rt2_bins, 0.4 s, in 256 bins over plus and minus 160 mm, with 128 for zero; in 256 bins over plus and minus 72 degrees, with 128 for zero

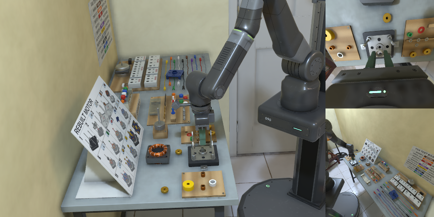R 513 -134 80, 0 0 -100, -72 -69 0, 23. Base. Camera 1356 616 826, -58 -66 -47, -71 70 -9

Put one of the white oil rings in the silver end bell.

0 127 127 116 128 128 127 216 128 128 128
